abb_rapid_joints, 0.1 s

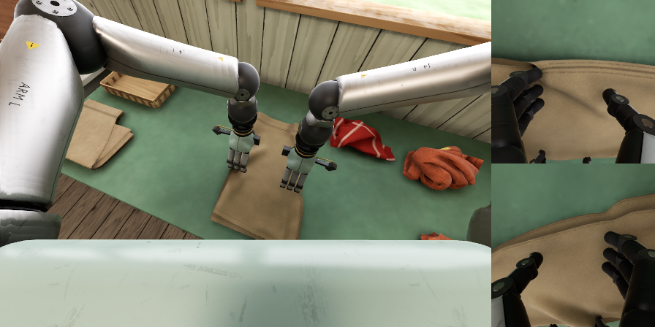R joints 102 35 -120 124 -65 -4 15, 409 -162 41, -1 1 -100, -94 34 1, 80, tips 0 -50 145, 23 48 147, 0 48 147, -23 47 147. L joints 100 9 -115 98 -65 6 -22, 479 8 44, 0 0 -100, 94 -35 0, 79, tips 0 49 145, 23 -47 147, 0 -48 146, -23 -48 147. Torso joints 710. Base. Head 0 60. Camera 122 -1 619, 49 0 -87, 0 -100 0
T_ROB_R: MoveAbsJ [102.3,35.3,-120.5,123.5,-64.8,-3.7,14.8], vmax, fine, tool0;
T_ROB_R: g_MoveTo 80.5;
T_ROB_R: Set_thumb [0.0,-50.3,145.2];
T_ROB_R: Set_index [23.0,47.8,146.8];
T_ROB_R: Set_middle [0.0,47.8,146.7];
T_ROB_R: Set_ring [-23.0,47.4,146.5];
T_ROB_L: MoveAbsJ [99.7,8.8,-115.5,98.0,-65.0,6.1,-22.2], vmax, fine, tool0;
T_ROB_L: g_MoveTo 79.2;
T_ROB_L: Set_thumb [0.0,49.4,145.1];
T_ROB_L: Set_index [23.0,-47.3,146.8];
T_ROB_L: Set_middle [0.0,-47.5,146.3];
T_ROB_L: Set_ring [-23.0,-47.7,147.0];
Set_torso [709.9];
Set_base [0.0,0.0,0.0];
Set_head [0.1,60.2];

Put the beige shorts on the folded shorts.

T_ROB_R: MoveAbsJ [101.7,34.8,-120.7,123.1,-64.6,-4.2,14.5], vmax, fine, tool0;
T_ROB_R: g_MoveTo 80.6;
T_ROB_R: Set_thumb [0.0,-50.1,145.2];
T_ROB_R: Set_index [23.0,48.2,146.8];
T_ROB_R: Set_middle [0.0,48.2,146.7];
T_ROB_R: Set_ring [-23.0,47.8,146.5];
T_ROB_L: MoveAbsJ [99.2,8.7,-115.7,97.6,-64.8,5.7,-22.4], vmax, fine, tool0;
T_ROB_L: g_MoveTo 79.7;
T_ROB_L: Set_thumb [0.0,50.1,145.0];
T_ROB_L: Set_index [23.0,-47.7,146.8];
T_ROB_L: Set_middle [0.0,-47.9,146.3];
T_ROB_L: Set_ring [-23.0,-48.1,147.0];
Set_base [0.2,0.2,0.0];
